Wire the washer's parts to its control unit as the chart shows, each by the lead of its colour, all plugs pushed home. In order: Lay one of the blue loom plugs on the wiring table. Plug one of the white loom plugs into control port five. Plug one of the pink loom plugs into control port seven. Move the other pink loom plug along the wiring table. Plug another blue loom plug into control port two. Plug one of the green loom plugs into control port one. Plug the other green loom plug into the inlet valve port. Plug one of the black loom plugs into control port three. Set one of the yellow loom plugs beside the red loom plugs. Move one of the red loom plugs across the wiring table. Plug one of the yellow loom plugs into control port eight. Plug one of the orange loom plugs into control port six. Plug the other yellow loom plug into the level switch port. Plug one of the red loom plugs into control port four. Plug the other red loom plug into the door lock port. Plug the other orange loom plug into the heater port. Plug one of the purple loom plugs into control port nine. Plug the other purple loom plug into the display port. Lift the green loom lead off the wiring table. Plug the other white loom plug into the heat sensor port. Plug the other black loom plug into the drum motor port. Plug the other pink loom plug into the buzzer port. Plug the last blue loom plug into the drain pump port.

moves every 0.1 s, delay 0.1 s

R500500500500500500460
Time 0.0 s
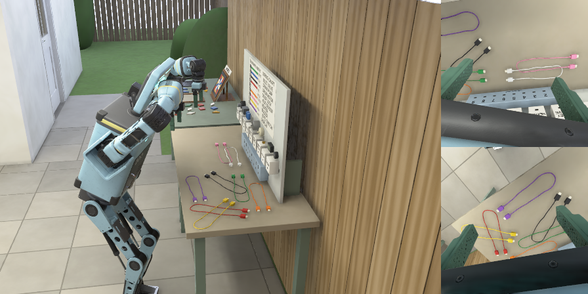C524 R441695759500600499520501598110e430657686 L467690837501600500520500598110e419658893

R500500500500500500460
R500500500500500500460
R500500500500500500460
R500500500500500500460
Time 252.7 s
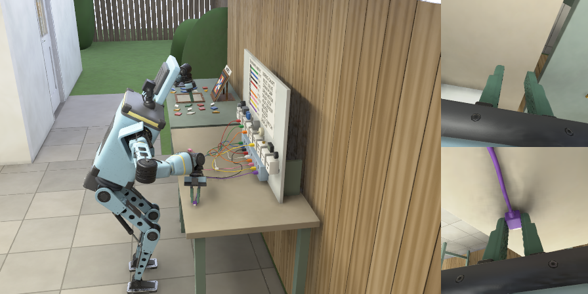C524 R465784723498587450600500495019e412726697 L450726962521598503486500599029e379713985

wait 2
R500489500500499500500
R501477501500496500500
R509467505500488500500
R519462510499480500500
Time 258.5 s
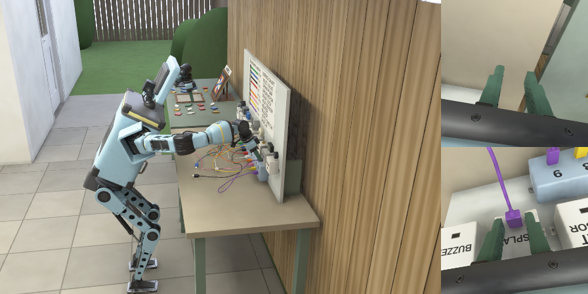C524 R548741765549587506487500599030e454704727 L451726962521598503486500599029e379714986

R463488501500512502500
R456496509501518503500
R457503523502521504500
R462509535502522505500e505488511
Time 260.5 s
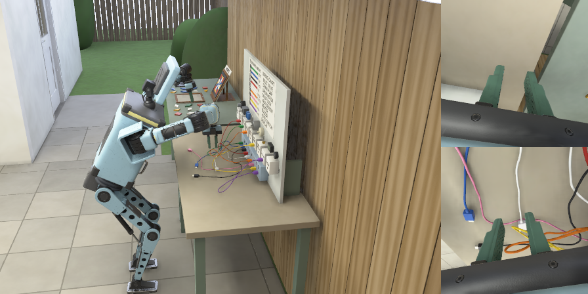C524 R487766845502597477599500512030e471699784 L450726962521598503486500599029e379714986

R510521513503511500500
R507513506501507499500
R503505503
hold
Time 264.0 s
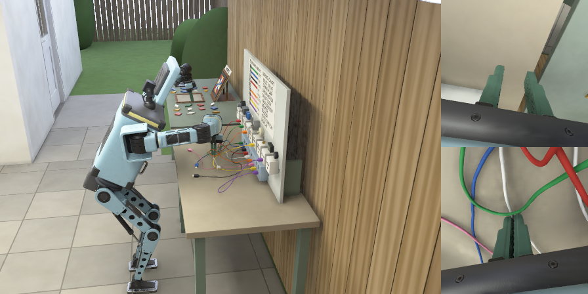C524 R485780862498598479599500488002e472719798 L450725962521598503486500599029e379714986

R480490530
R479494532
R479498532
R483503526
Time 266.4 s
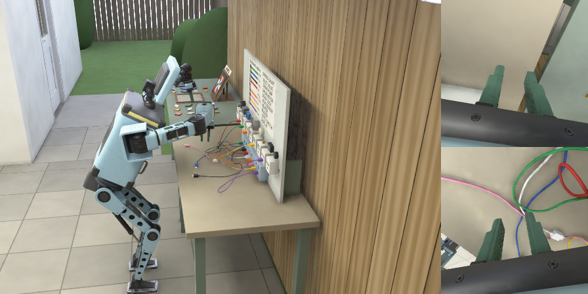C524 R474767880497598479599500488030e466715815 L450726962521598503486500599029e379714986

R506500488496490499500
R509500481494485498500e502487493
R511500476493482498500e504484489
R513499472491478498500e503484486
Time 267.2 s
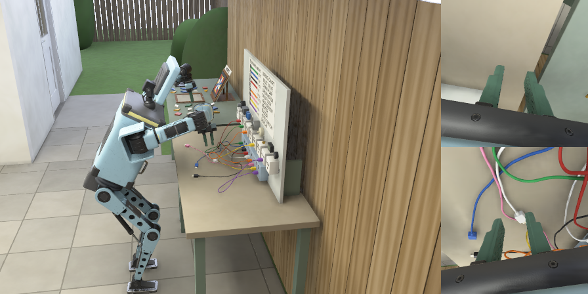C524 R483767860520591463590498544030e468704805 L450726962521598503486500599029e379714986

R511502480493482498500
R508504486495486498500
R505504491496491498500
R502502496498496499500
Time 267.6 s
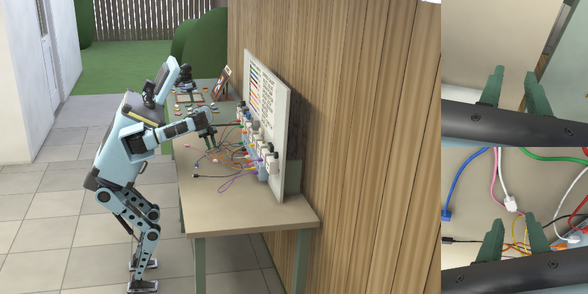C524 R486769853531587461578500562030e469703800 L450726962521598503486500599029e379714986

hold
R500500500
hold
R500502499
R502509495
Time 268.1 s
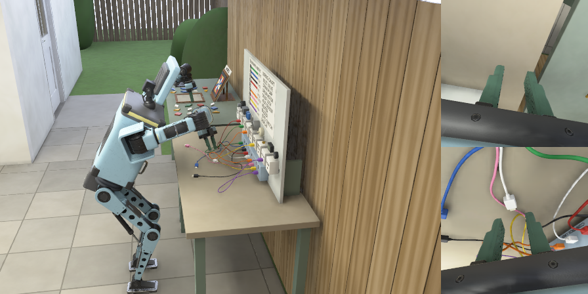C524 R486769853531587461578500563030e469703800 L450726962521598503486500599029e379714986

R504517490500499500500
R506524486
R506528485500499500500
R505525489
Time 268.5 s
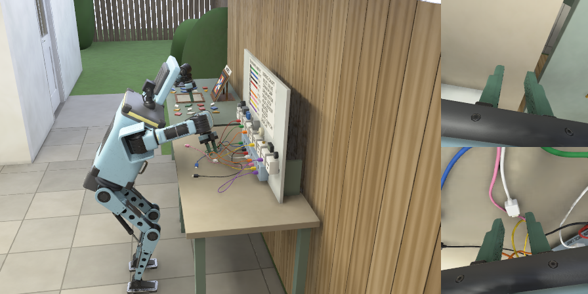C524 R489779847532587461577500564030e471708796 L450726962521598503486500599029e379714986

R503518495
R501510498
hold
R500500500
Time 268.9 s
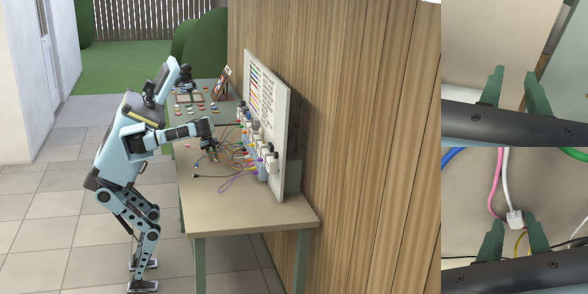C524 R489784846532587461577500564030e472711795 L450726962521598503486500599029e379714986

hold
R500499500500500500470
hold
R500500500
hold
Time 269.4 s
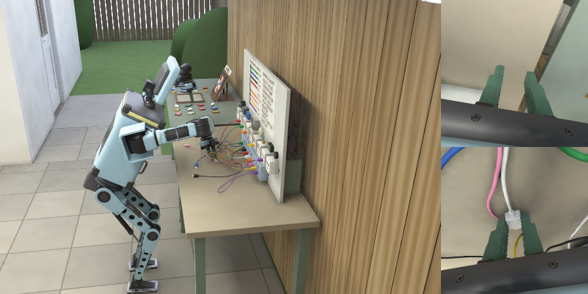C524 R489784846532587461577500564019e472710795 L450726962521598503486500599029e379714986

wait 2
R498490501
R496479501
R494467500500499500500
R494460499500497500500
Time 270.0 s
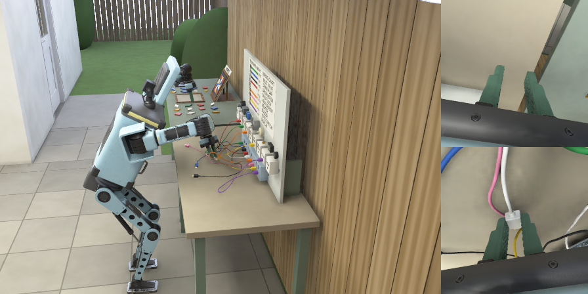C524 R488778846532587461577500564019e471706794 L450726962521598503486500599029e379714986

R500455495500494500500
R507455489500490500500e494471480
R517463478499485500500
R526475469499482500500 L500500500
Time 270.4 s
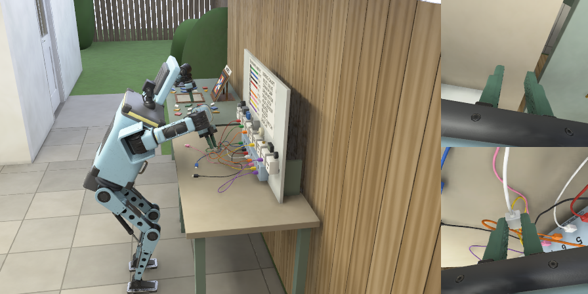C524 R489758843537587466568500573019e469694784 L450725962521598503486500599029e379714986

R531483464500482500500
R533486463500482500500
R533488463500483500500
R533489462500483500500
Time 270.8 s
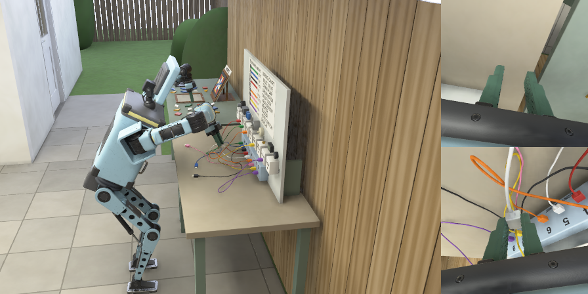C524 R502751827544587477546500589019e467693762 L451726962521598503486500599029e379714986

R533489462499482499500
R532489462499482499500
R531489463500483500500
R531489463500483500500e485507464
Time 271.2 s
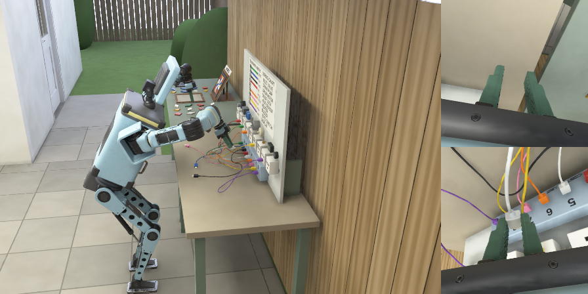C524 R516747811549586489521500598019e462697743 L450726962521598503486500599029e379714986

R532490464500483500500e486507470
R531491466499484499500e487508474
R530494470499486499500
R529498476500488500500
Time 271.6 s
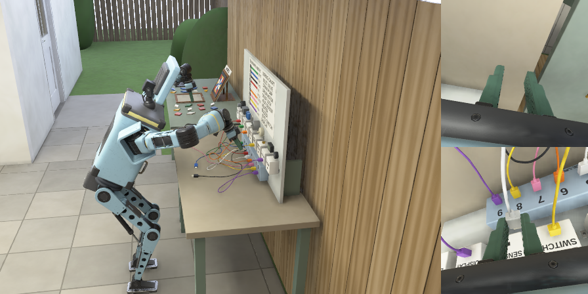C524 R530743795550586502496500600019e457700732 L450726962521598503486500599029e379714986

R524502485500492500500
R517505493
R508504499499499499500
hold
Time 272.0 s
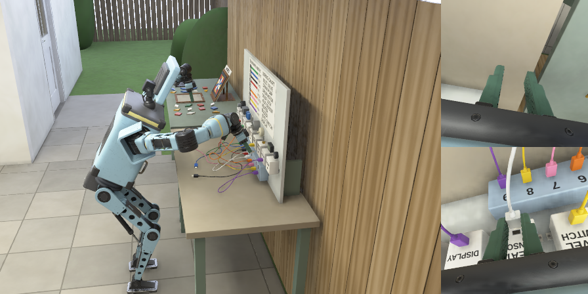C524 R539744790550587507487500599019e457703732 L450726962521598503486500599029e379714986

hold
R503499498
R506499496
R508500498
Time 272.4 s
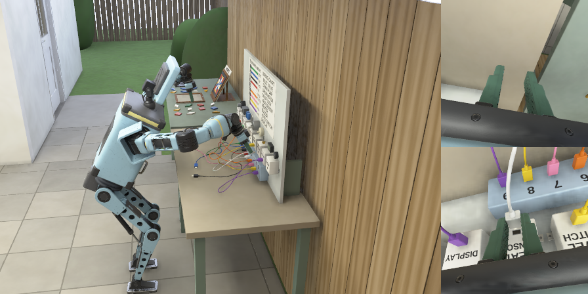C524 R540743789550586506486501599019e458703732 L450726962521598503486500599029e379714986

R508500501
R508500502
R508500502
R510500501
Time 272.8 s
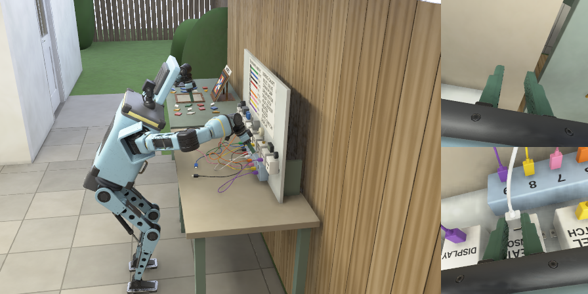C524 R543743789550586506487501599019e459703735 L450726962521598503486500599029e379714986

R513500501
R515501502
R515501501
R508501500
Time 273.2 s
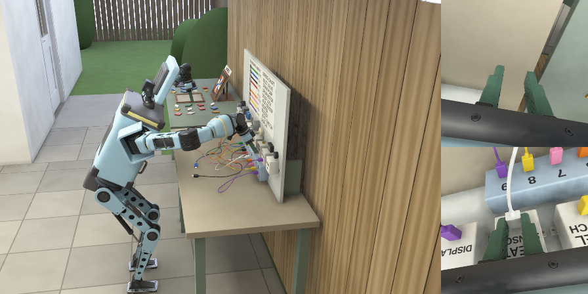C524 R546743790548588506486501599019e461703738 L450725962521598503486500599029e379714986

R502501499
hold
R502501500
hold
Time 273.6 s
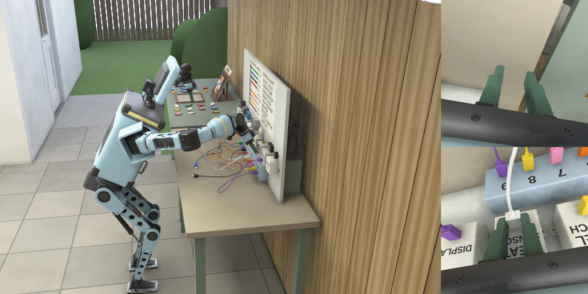C524 R546743790549587506486501599019e461703736 L450725962521598503486500599029e379714986

hold
R501501500500500500500
hold
hold
hold
R500500500
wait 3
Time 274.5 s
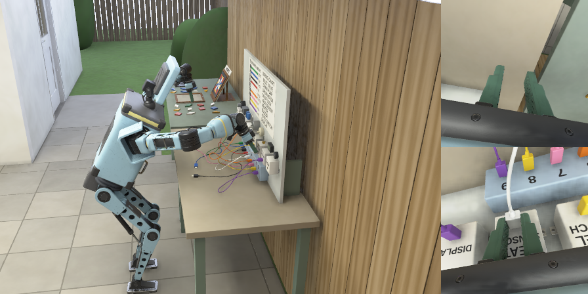C524 R546743790550587506486501599019e460703736 L450726962521598503486500599029e379714986

R500500500500500500511
hold
hold
hold
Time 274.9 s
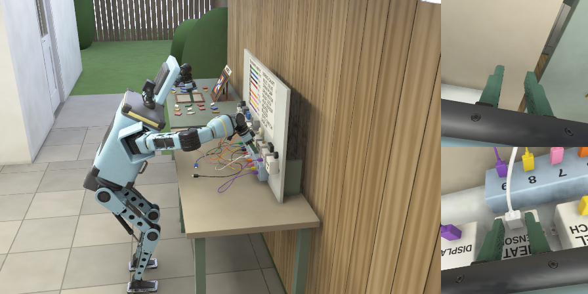C524 R546743790550587506486501599030e460703736 L450726962521598503486500599029e379714986

hold
R497496499
R491489498
R480483496499498501500
R468483493499496504500
R459485489499494505500
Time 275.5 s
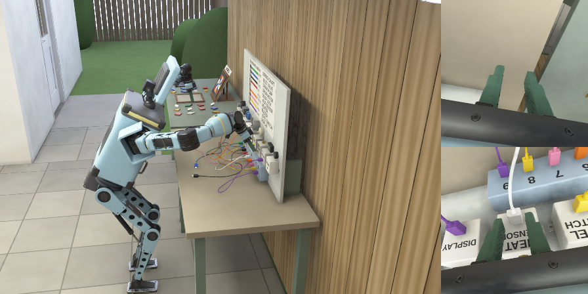C524 R539738789548587507484501599030e456701731 L451726962521598503486500599029e379714986

R454489488498493506500
R451490487497492507500
R450492487497491508500e478497478
R449492487498491508500e477498478
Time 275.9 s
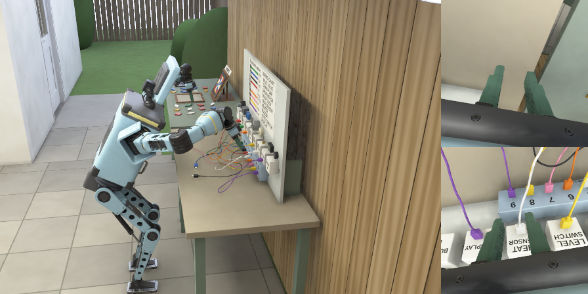C524 R519733783540591509473502596030e447700721 L450726962521598503486500599029e379714986

R449492487498492508500e478502479
R450493487498492508500e481506482
R449493486498491508500e482510483
R453492487498492507500
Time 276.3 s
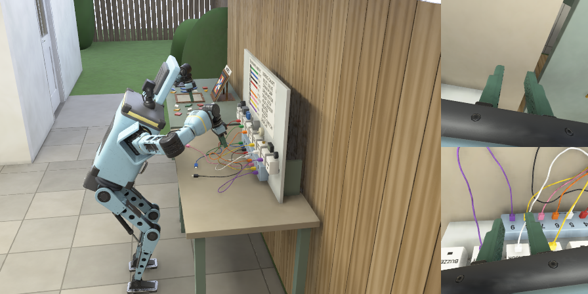C524 R497730778529595511461502592030e438703712 L450726962521598503486500599029e379714986

R458494488498493507500
R466495491498494506500
R475496494498496505500
R486498497499497503500
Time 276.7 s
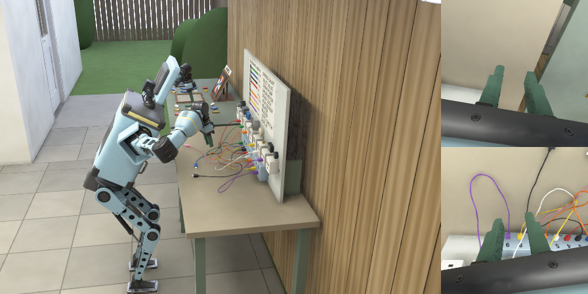C524 R480727774520597510452501588030e432705708 L450725962521598503486500599029e379714986

R495499498
R499500499
hold
hold
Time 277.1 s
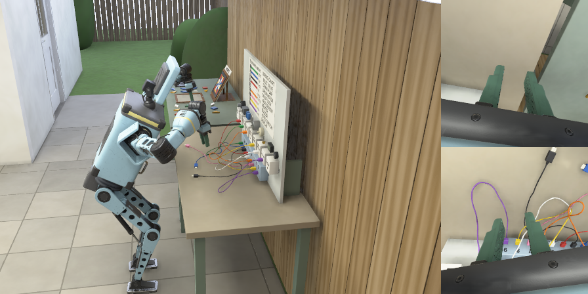C524 R478727773518598510450500587030e432705708 L450726962521598503486500599029e379714986

B500499500
B500497500
B501494500
B501492500
B501489500
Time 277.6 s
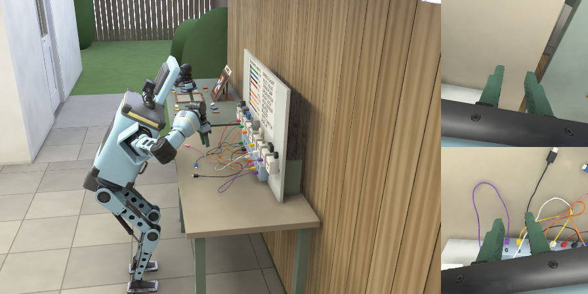C524 R479727771518598510450500587030e432705706 L451726960521598503486500599029e380714983

B501486500
B501483500
B501480500
B502478500
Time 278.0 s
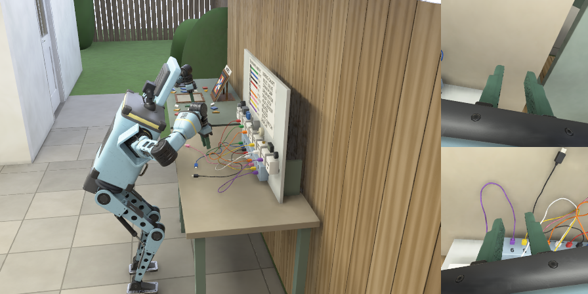C524 R480727764518598510450500587030e434705699 L452726953521598503486500599029e381714976

B502476500
B502474500
B502472500
B502469500
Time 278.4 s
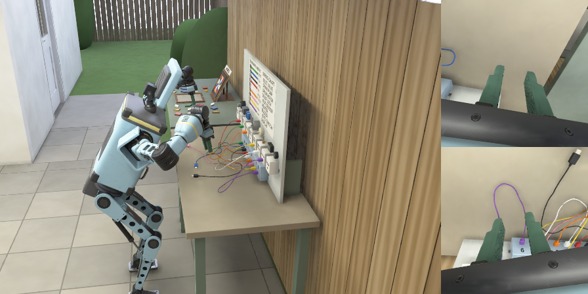C524 R483727753518598510450500587030e436705688 L455726942521598503486500599029e384714965

B503467500
B503466499
B503465499
B503464500
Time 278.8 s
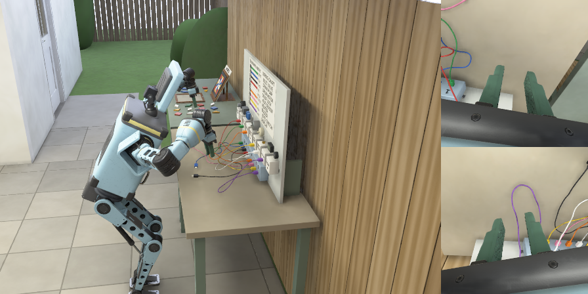C524 R486727738518598510451500587030e439705673 L459726927521598503487500599029e387714951

B503462500
B503462500
B503461500
B503461500
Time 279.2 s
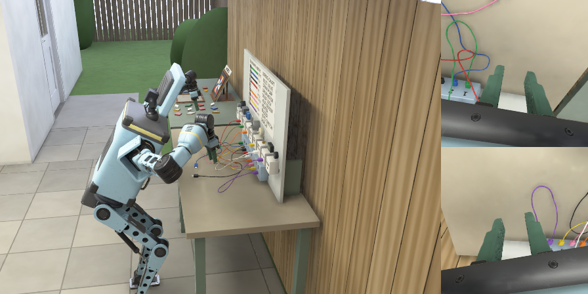C524 R489727722518598510451500587030e443705657 L462726911521598503487500599029e391714935

B503460500
B503460500
B503461500
B503461499
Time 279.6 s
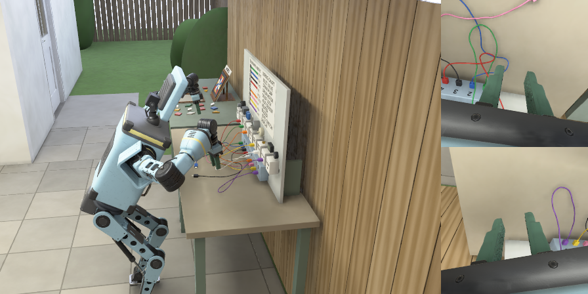C524 R493727704518598510451500587030e447705640 L466725894521598503487500599029e395714918

B503461499
B503463500
B502464500
B502465500
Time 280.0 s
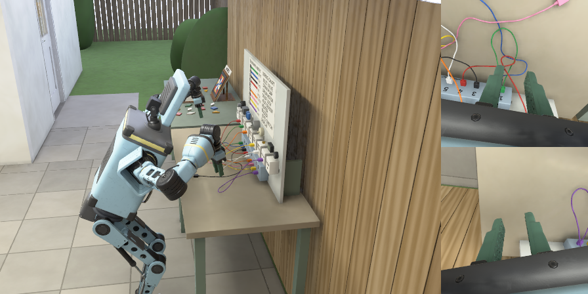C524 R497727688518598510451500587030e450705623 L470726878521598503487500599029e398714901

B503466500
B503468500
B502469500
B502471500
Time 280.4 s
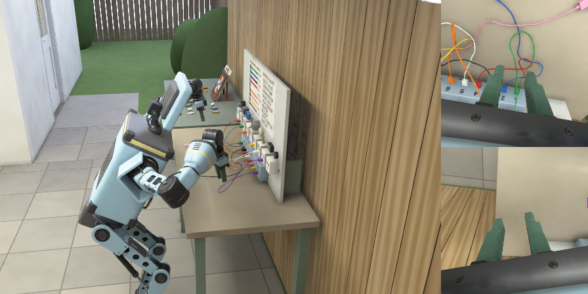C524 R500727674518598510451500587030e453705609 L473726864521598503487500599029e401714887

B502473500
B502475500
B502478500
B502480500
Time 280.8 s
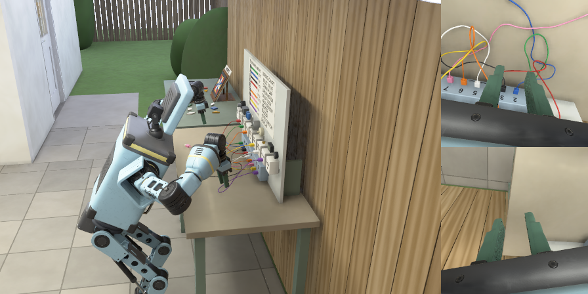C524 R502727663518598510451500587030e455705599 L475725853521598503487500599029e404714876

B501483500
B501485500
B501488499
B501491499
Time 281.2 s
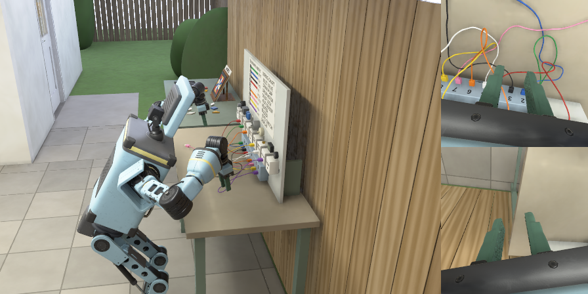C524 R503727657518598510451500587030e457705592 L476725846521598503487500599029e405714870

B500494500
B500497501
hold
hold
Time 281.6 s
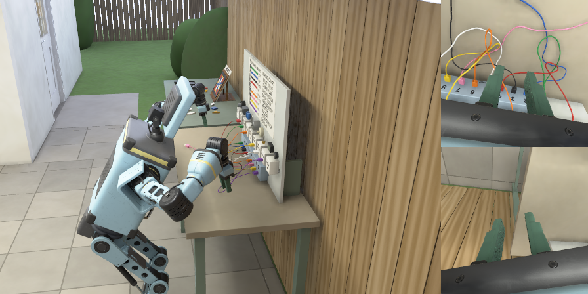C524 R504727655518598510451500587030e457705590 L476725845521598503487500599029e405714868

hold
hold
hold
L500503496501494499500
L500506492501487499500
